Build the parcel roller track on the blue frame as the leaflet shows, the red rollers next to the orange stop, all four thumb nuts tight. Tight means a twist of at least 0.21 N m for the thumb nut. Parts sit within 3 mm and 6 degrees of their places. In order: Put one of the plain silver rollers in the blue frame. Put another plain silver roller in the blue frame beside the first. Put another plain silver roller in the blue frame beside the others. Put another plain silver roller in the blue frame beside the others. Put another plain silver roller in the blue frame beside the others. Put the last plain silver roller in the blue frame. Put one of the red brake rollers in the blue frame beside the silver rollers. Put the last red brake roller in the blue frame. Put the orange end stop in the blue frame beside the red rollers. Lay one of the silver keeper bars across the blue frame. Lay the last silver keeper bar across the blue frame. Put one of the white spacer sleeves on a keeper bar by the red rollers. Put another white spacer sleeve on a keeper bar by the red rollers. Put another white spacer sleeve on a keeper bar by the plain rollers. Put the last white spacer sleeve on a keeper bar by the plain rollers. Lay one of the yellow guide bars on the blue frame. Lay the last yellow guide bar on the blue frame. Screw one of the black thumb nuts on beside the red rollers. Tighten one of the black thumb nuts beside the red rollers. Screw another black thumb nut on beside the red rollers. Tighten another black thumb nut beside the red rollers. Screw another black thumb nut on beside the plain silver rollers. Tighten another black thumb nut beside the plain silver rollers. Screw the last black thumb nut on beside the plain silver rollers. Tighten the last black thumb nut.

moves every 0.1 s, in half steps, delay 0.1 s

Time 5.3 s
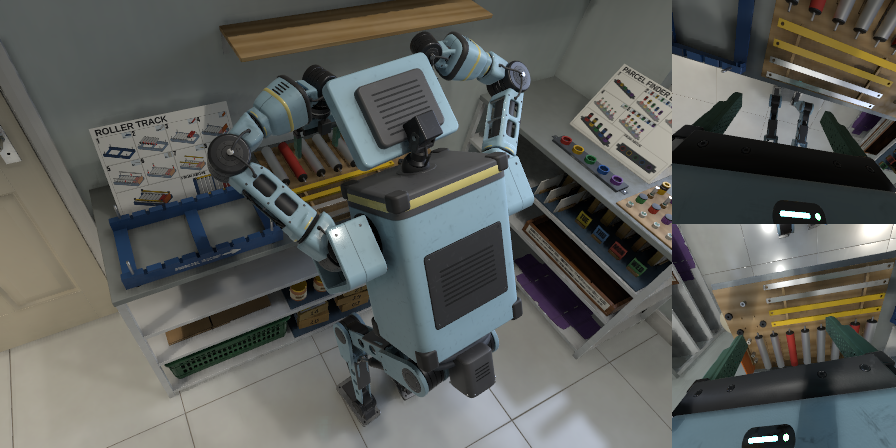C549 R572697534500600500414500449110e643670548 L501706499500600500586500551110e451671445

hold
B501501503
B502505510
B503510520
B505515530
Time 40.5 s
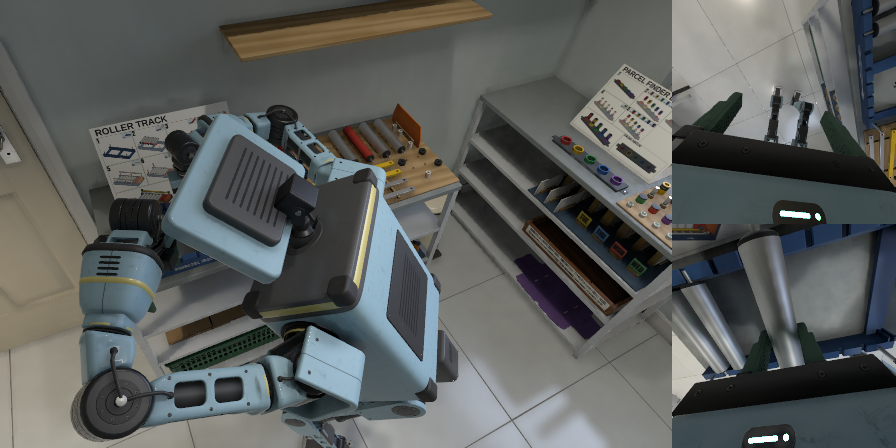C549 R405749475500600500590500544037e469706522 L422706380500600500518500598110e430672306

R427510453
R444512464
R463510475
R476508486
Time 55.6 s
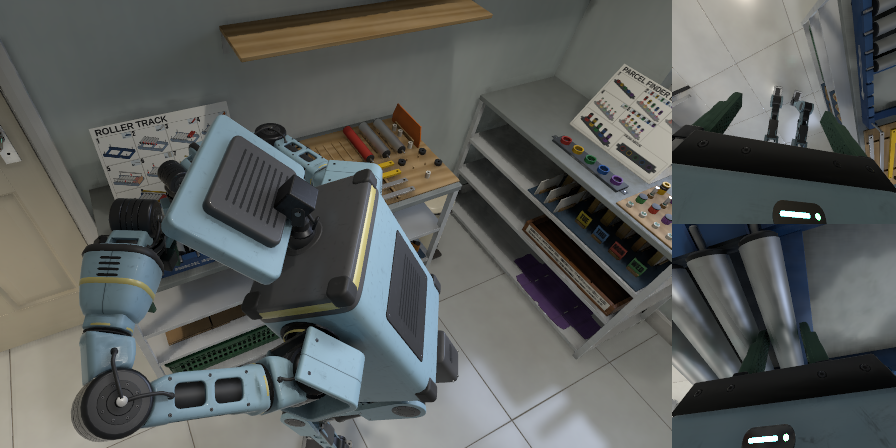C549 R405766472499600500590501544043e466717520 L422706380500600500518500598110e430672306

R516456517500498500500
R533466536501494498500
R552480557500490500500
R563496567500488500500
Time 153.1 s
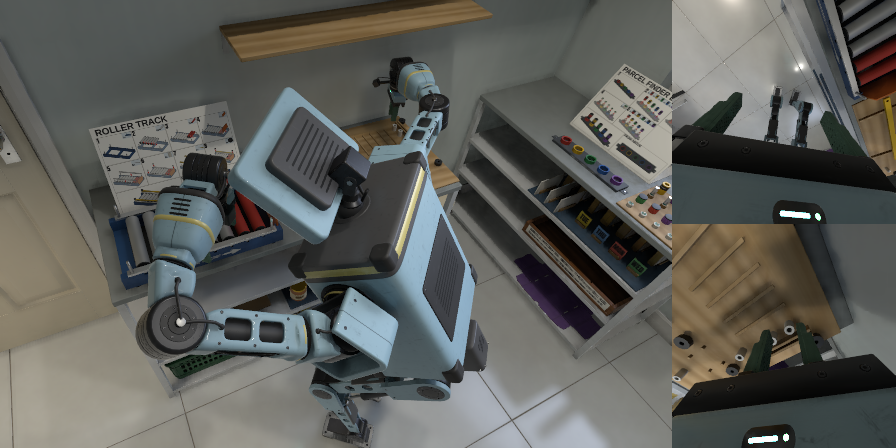C549 R578761626499600500489500599034e593703550 L446706412500600501532499595110e443671337

R514500507
R506500505
hold
R500500500
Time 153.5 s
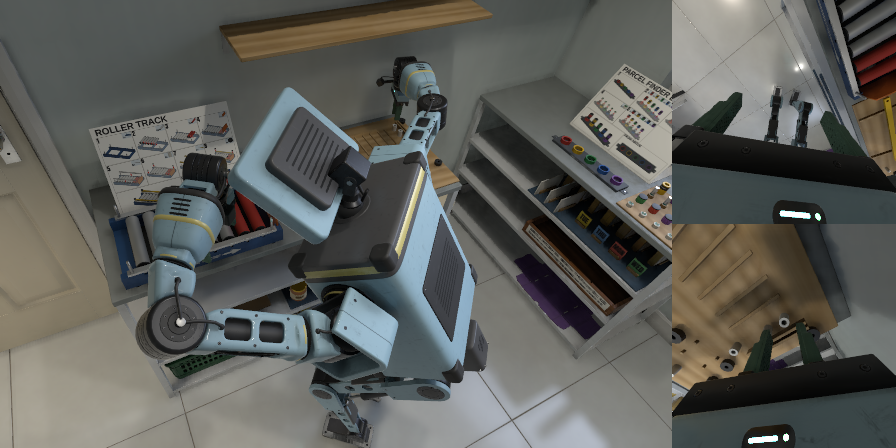C549 R579761626500600500489500599034e592703550 L446706412500600501531499595110e443671337

hold
hold
hold
R501522498
R501544498
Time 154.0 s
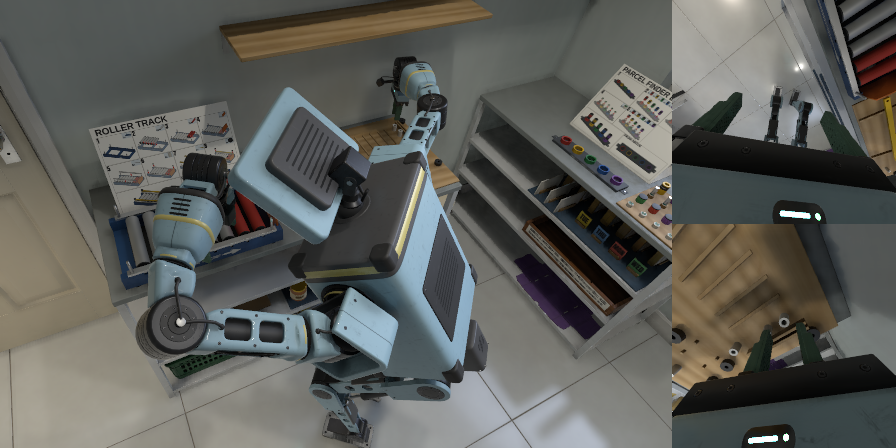C549 R580763626500600500489500599034e593703550 L446706412500600501532499595110e443671337

R499556497
R498556499
R500540500
R500520500
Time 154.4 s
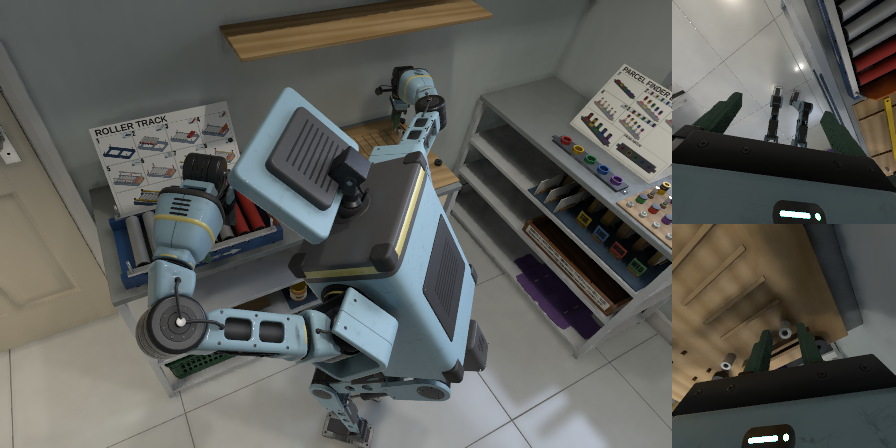C549 R579774626500600500489500599034e591705551 L446706412500600501532499595110e443671337

R500508500
R500502500502500501500
R500500500
hold
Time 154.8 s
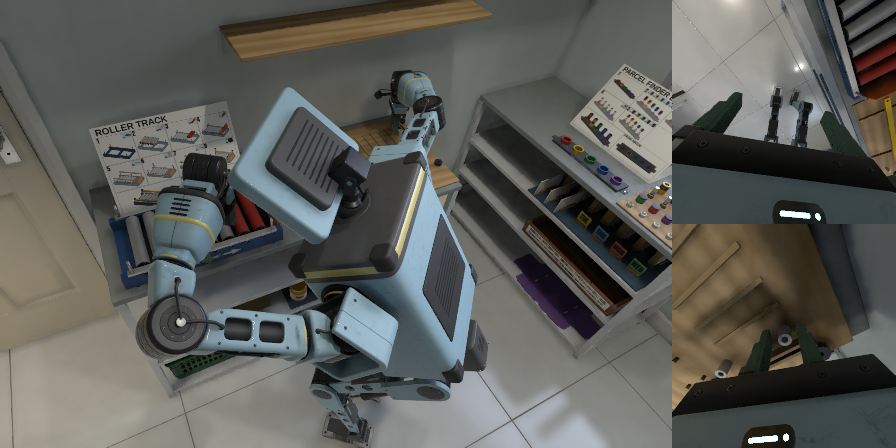C549 R580775626499600500489499599034e592705551 L446706412500600501532499595110e443671337

R500500500500500500474
hold
hold
hold
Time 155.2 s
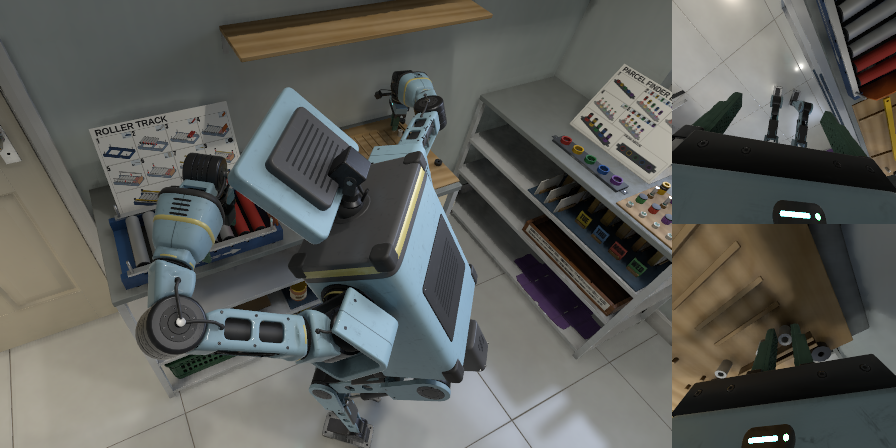C549 R580775626499600500489499599017e592705551 L446706412500600501532500595110e443671337

R500496500
R500480500
R498460499e508496497
R488442492e517494493
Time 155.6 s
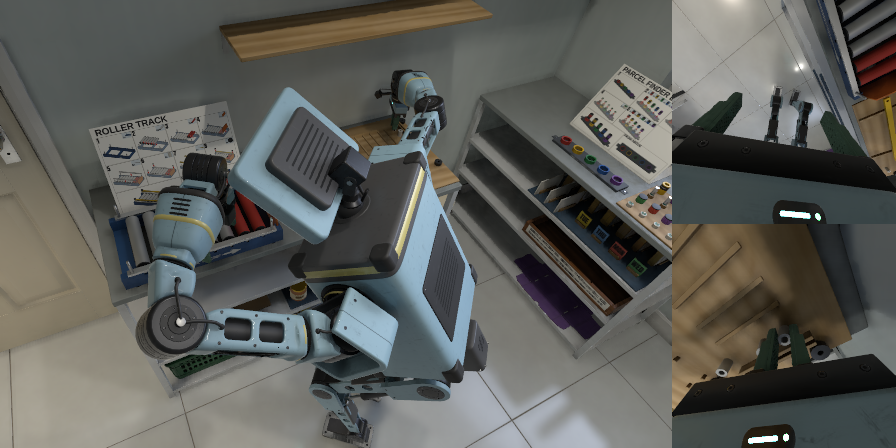C549 R580772626500600500489499599016e593705550 L446706412500600500532500595110e443671337

R476430481500498500500
R457432465
R440442450498496499500
R425450443497494501500
